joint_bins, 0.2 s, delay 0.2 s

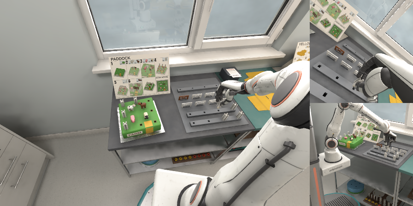R joints 27 15 112 37 40 -90, 612 -164 127, 0 -1 -100, 96 29 0, 15, tips 22 49 177, 34 86 178, 9 85 178, -14 57 89, -30 56 80. Torso joints 501. Base. Camera 18 166 744, 64 9 -76, 14 -99 0

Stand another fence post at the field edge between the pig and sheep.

113 108 146 125 122 143 0 128 129 128 128 128 128 128 128 128 128 128 126 128 129 126 128 128 128 128
